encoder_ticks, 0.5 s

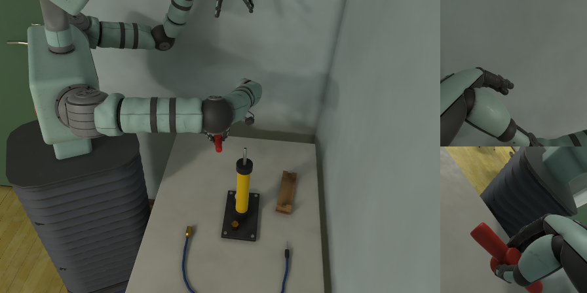R joints 89 43 -95 81 -80 98 31, 433 -126 911, 2 0 -100, -96 28 -1, 20, tips 13 21 104, 17 53 105, 3 55 106. L joints 76 13 1 95 91 -109 88, 523 -22 1300, -13 -80 -59, -94 28 -18, 81, tips 13 10 103, 18 -89 104, 3 -90 105. Torso joints 271. Base. Camera 96 -1040 1799, 26 68 -69, 94 -35 0
3058,2541,965,2968,1135,3166,2400,20,13,21,104,17,53,105,3,55,106,2908,2200,2057,3126,3087,808,3048,81,13,10,103,18,-89,104,3,-90,105,271,0,0,2048

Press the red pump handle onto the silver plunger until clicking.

3186,2704,983,3039,1165,3327,2368,6,15,40,98,17,40,101,4,49,103,2909,2200,2057,3126,3087,808,3048,81,13,10,103,18,-89,104,3,-90,105,271,0,0,2048
